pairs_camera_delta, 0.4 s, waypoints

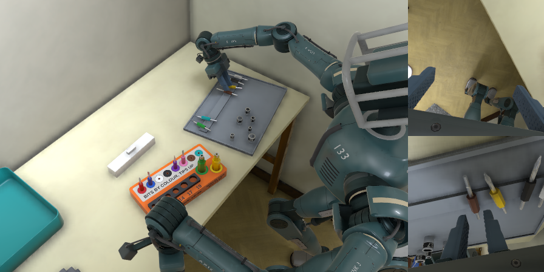R 96 -206 1509, 45 73 51, 44 -68 59, 23. L -68 284 824, 0 66 76, -13 -75 65, 110. Base. Camera 1060, 1 -66 -76

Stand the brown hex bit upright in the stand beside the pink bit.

R: position x=+0 y=+15 z=+18 | L: position x=+0 y=+0 z=+0 rotation rx=+0.2 ry=+0.0 rz=+0.4 | base forward=+0 left=+0 turn_left=+0.0
